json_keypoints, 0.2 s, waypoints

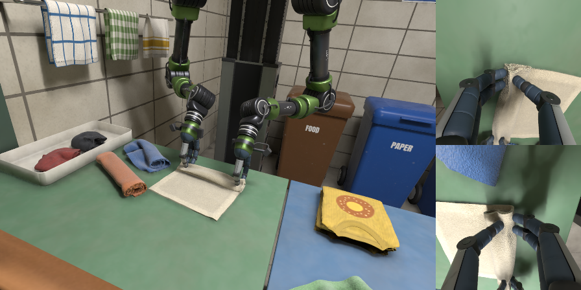R 314 -83 832, 10 0 -100, -100 0 -10, 13, tips 0 -16 147, 12 15 148, -12 13 147. L 331 114 829, 10 0 -99, 99 0 10, 10, tips 0 16 146, 12 -12 147, -12 -12 148. Base. Camera 1011 264 1273, -86 -29 -43, -36 93 8
{"right": {"points": [302.6, -83.3, 951.0, 330.9, -83.2, 833.2, 297.9, -83.1, 830.0], "thumb": [0.0, -16.1, 146.8], "index": [11.5, 15.0, 147.6], "middle": [-11.5, 13.4, 147.3]}, "left": {"points": [318.8, 114.6, 948.6, 346.0, 114.4, 830.8, 316.0, 114.4, 827.7], "thumb": [0.0, 15.6, 146.1], "index": [11.5, -11.8, 147.0], "middle": [-11.5, -11.6, 147.6]}, "base": [0.0, 0.0, 0.000]}

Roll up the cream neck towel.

{"right": {"points": [311.0, -83.1, 952.2, 324.7, -83.3, 832.6, 304.7, -83.2, 832.0], "thumb": [0.0, -15.1, 145.2], "index": [11.5, 7.5, 146.5], "middle": [-11.5, 6.8, 146.7]}, "left": {"points": [328.3, 115.2, 949.8, 342.5, 114.6, 830.3, 322.5, 114.7, 829.6], "thumb": [0.0, 14.2, 145.2], "index": [11.5, -6.2, 146.6], "middle": [-11.5, -4.1, 146.6]}, "base": [0.2, 0.0, 0.000]}
